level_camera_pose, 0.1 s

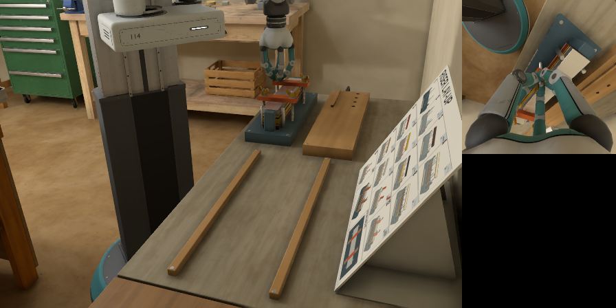R 123 405 1381, 0 100 0, 73 0 -69, 13, tips 0 -7 145, 7 -6 146, 11 14 146, -8 17 147, -8 -4 146. Camera 491, -2 44 90, 100 5 0
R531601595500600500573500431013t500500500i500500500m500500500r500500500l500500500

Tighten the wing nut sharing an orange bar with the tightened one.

R531601595500600500555500416000t500511493i482509487m487488490r504477487l517512486
